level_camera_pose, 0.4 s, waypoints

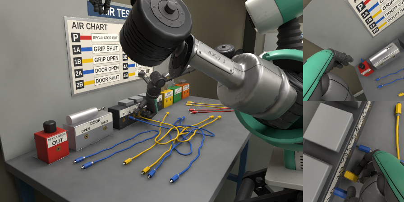R -69 363 1011, -66 73 -20, 40 57 72, 12, tips 17 28 107, 17 66 107, 6 43 75, -10 40 66, -21 39 59. L -87 -83 645, 0 100 0, 83 0 -56, 96, tips 15 12 123, 21 -106 124, 4 -106 125, -13 -107 122, -28 -104 102. Base. Camera 404, 0 27 96, 100 0 0
R483591503434573480540557572012t500500500i500500500m500500500r500500500l500500500 L478479411500600500583500444096t500500500i500500500m500500500r500500500l500500500 B500500500

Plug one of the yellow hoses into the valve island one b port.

R484591502434573480540557572009t500505500i500500501r500501500l501500500
